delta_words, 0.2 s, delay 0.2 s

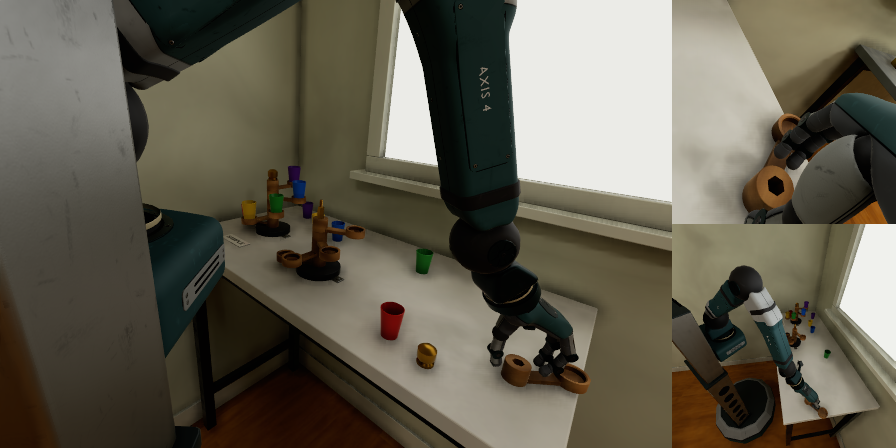R 298 334 385, 1 99 14, 100 0 -6, 51, tips 15 13 124, 21 80 126, 4 80 125. Base. Camera 367, 2 33 94, 100 -6 0

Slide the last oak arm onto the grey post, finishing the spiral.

R down 9 tipaway 0 close 14t500506500i500492500m500492500 B500500500
